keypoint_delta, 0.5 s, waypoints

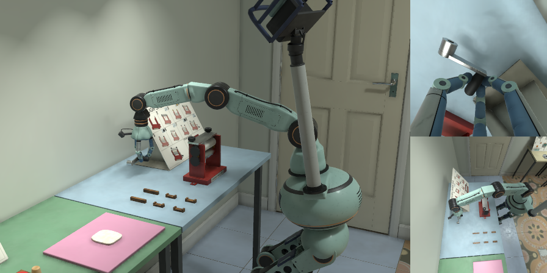R -283 763 2130, 1 100 0, 26 0 96, 15, tips 0 -22 148, 9 9 147, -8 10 147. Base. Camera 835, 0 30 95, 100 1 0

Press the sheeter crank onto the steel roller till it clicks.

R521411491507500513498500485t500523488i498487497m505485495 B500500500
